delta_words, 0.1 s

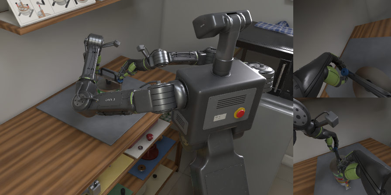R -89 699 1204, -67 70 -25, -35 -1 94, 0, tips 16 41 124, 24 50 125, 6 48 123, -10 42 61, -21 41 55. L -220 714 1293, 0 100 1, 33 1 -94, 22, tips 13 -26 125, 24 -64 126, 6 -64 125, -10 -40 66, -22 -39 60. Base. Camera 933, 3 56 83, 100 -5 0

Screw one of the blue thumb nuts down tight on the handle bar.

R down 8 tipright 1 open 1t500504499i499498499m500500501r500500500l500500500 L down 2 away 1 cw 16 close 18t504481494i499508497m500506497r500499498l501500497 B500500500
